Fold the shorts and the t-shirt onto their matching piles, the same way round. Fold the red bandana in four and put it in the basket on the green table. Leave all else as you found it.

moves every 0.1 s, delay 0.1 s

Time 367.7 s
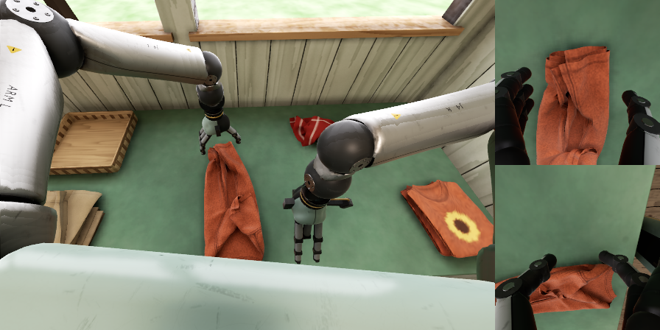C557 R536634289500600499506499400055t500463645i523602629m500536647r477603629e605548305 L475648364500600500597500523117t500570645i523435647m500435647r477434647e425537323 E505557

L501507494500499500500t500494500i500511500m500511500r500510500
L500507495500499500500t500491500i500511500m500512500r500511500
L500507496500499500500t500489500i500504500m500505500r500511500
L500506497t500490499i500504500m500505500r500504500
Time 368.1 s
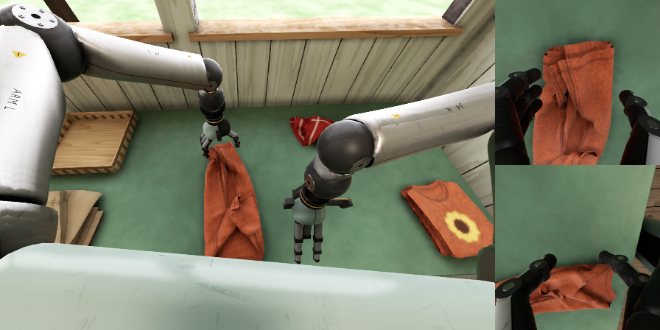C557 R536634289500600499506499400055t500463645i523602629m500536647r477603629e605548305 L475651362500600500597500525103t500566646i523446647m500445646r477444647e425539323 E505557

L500505497t500490499i500503500m500503500r500504500
L500504498t500490499
Lt500499500m500503500r500503500
Lt500490501i500508500m500508500r500508500
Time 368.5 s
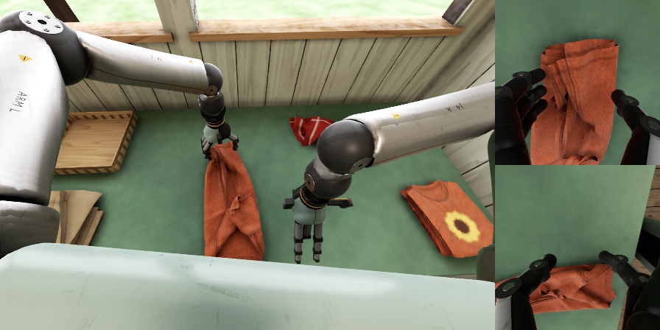C557 R536634289500600499506499400055t500463645i523602629m500536647r477603629e605548305 L475654361500600500597500525084t500554645i523452647m500452646r477452647e425540323 E505557

Lt500499500i500501500m500501500r500501500
L500499499500499500500t500496500r500499500
hold
hold
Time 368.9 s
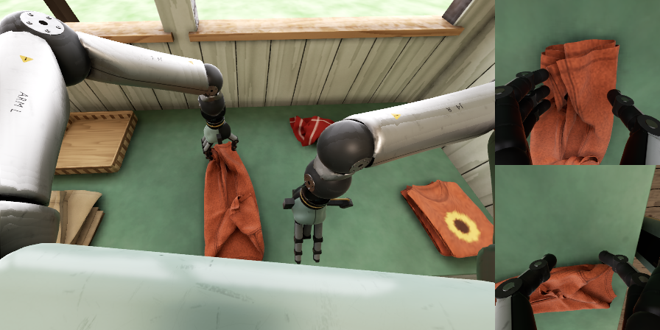C557 R536634289500600499506499400055t500463645i523602629m500536647r477603629e605548305 L475654361500600500597500526077t500549645i523455647m500455647r477455647e425541323 E505557

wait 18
L500500499
L500503499
L499505498
L499505498
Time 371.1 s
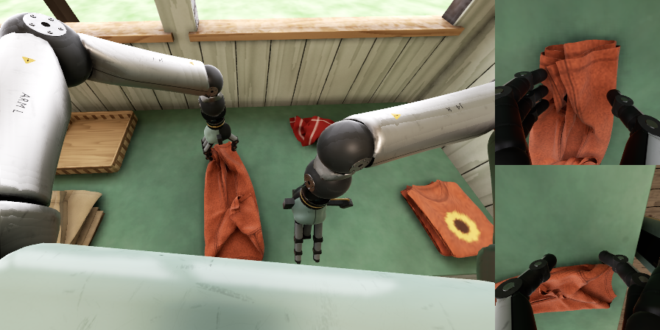C557 R536634289500600499506499400055t500463645i523602629m500536647r477603629e605548305 L475655361500600500597500526077t500549645i523454647m500454646r477453647e425541324 E505557

L500505499
L500505499
L500505499
L500505499
